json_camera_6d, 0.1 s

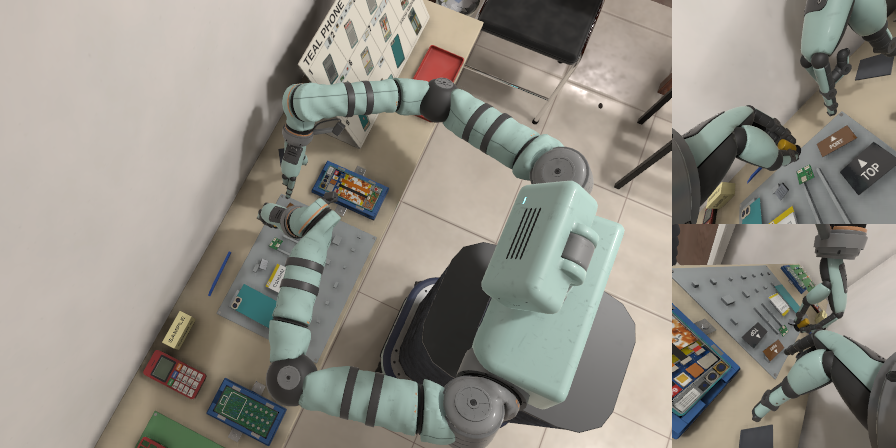R -91 -104 1283, 0 30 95, -41 87 -27, 56, tips 13 -8 103, 13 84 105, 5 36 62. L -131 -2 1240, -7 29 95, 91 40 -6, 5, tips 12 -30 104, 20 -49 106, 5 -48 105. Base. Camera 1257, 0 -29 -96
{"right": {"position": [-0.091, -0.104, 1.283], "rotation": [0.913, 0.390, -0.122, -0.408, 0.871, -0.272], "gripper": 0.056, "thumb": [0.013, -0.008, 0.103], "index": [0.013, 0.084, 0.105], "middle": [0.005, 0.036, 0.062]}, "left": {"position": [-0.131, -0.002, 1.240], "rotation": [0.403, -0.868, 0.291, 0.913, 0.404, -0.060], "gripper": 0.005, "thumb": [0.012, -0.030, 0.104], "index": [0.020, -0.049, 0.106], "middle": [0.005, -0.048, 0.105]}, "base": [0.000, 0.000, 0.000]}

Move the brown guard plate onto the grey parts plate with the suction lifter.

{"right": {"position": [-0.091, -0.104, 1.283], "rotation": [0.913, 0.390, -0.121, -0.409, 0.871, -0.271], "gripper": 0.029, "thumb": [0.013, 0.003, 0.097], "index": [0.013, 0.073, 0.095], "middle": [0.005, 0.036, 0.062]}, "left": {"position": [-0.134, 0.032, 1.220], "rotation": [0.411, -0.864, 0.291, 0.910, 0.409, -0.072], "gripper": 0.000, "thumb": [0.014, -0.045, 0.099], "index": [0.019, -0.039, 0.102], "middle": [0.005, -0.043, 0.103]}, "base": [0.000, 0.000, 0.000]}
